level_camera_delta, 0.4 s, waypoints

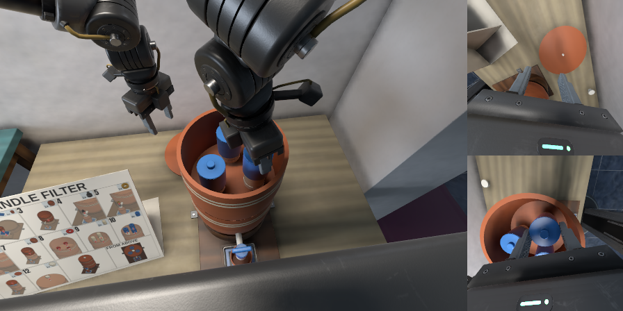R 44 352 230, 18 98 8, 39 1 -92, 55. L -193 455 399, 0 100 0, 51 0 86, 54. Base. Head -7 57. Camera 717, 0 84 54, 100 0 0

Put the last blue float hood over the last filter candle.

R500524500499500500497 L500500500 B500500500 E503500
